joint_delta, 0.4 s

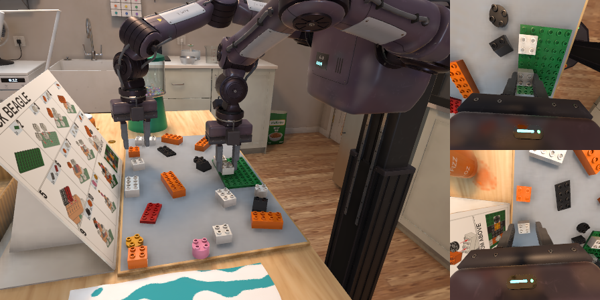R joints 101 7 -123 52 -70 27 37, 626 -108 74, 0 0 -100, -98 -19 0, 44. L joints 104 11 -116 106 -64 7 93, 399 8 42, 0 0 -100, -100 0 0, 30. Torso joints 783. Base. Camera 614 698 410, -26 -87 -41, -96 27 5

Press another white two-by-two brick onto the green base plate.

L497498497495502498497470 B500500500
